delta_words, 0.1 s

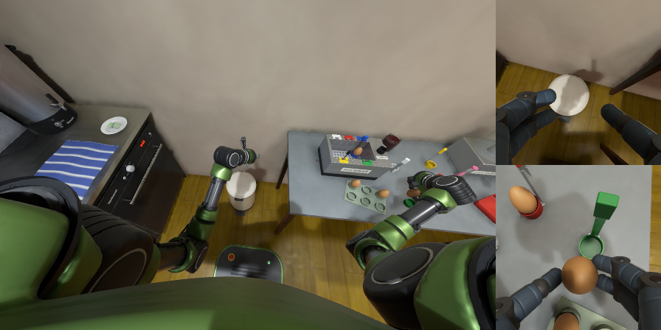R 758 703 293, 43 90 3, 8 0 -100, 30, tips 0 -24 145, 12 22 147, -12 24 147. L -13 679 470, -3 83 56, 100 0 6, 46, tips 0 32 145, 12 -31 146, -12 -31 146. Base. Camera 808, 0 85 53, 100 0 0

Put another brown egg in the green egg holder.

R right 16 down 7 near 6 cw 1 tipright 1 close 14t500509498i500492498m500492498 L left 1t500500500i500500500m500500500 B500500500
